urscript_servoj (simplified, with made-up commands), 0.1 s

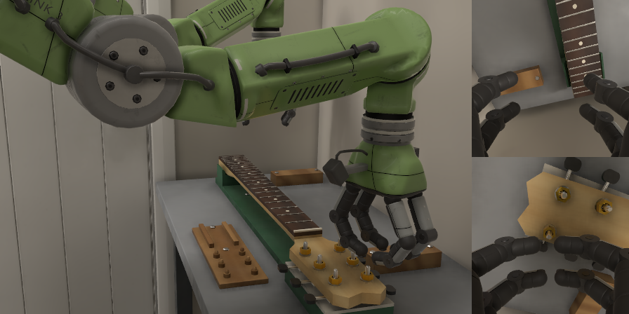R joints -11 -18 62 54 138 122 37, 474 -123 932, -1 0 -100, -36 93 0, 11, tips 18 -16 129, 18 11 129, -18 11 129, -18 -11 129. L joints 28 3 46 65 118 150 75, 482 412 1014, 0 0 -100, -97 26 0, 66, tips 19 41 146, 18 -41 146, -18 -41 146, -18 41 146. Torso joints 844. Base. Camera 159 -706 1222, 22 94 -24, 97 -23 0
right: servoj([-0.1860, -0.3091, 1.0881, 0.9387, 2.4055, 2.1339, 0.6518])
right: rq_move(233)
right: set_thumb([0.018, -0.016, 0.129])
right: set_index([0.018, 0.011, 0.129])
right: set_middle([-0.018, 0.011, 0.129])
right: set_ring([-0.018, -0.011, 0.129])
left: servoj([0.4911, 0.0522, 0.7971, 1.1336, 2.0669, 2.6125, 1.3147])
left: rq_move(122)
left: set_thumb([0.019, 0.041, 0.146])
left: set_index([0.018, -0.041, 0.146])
left: set_middle([-0.018, -0.041, 0.146])
left: set_ring([-0.018, 0.041, 0.146])
set_torso([0.844])
set_base([0.000, 0.000, 0.0000])

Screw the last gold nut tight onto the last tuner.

right: rq_move(228)
right: set_thumb([0.018, -0.015, 0.131])
right: set_index([0.018, 0.015, 0.131])
right: set_middle([-0.018, 0.015, 0.131])
right: set_ring([-0.018, -0.015, 0.131])
left: rq_move(121)
left: set_index([0.018, -0.042, 0.146])
left: set_middle([-0.018, -0.042, 0.146])
left: set_ring([-0.018, 0.042, 0.146])
set_base([0.000, 0.000, 0.0002])
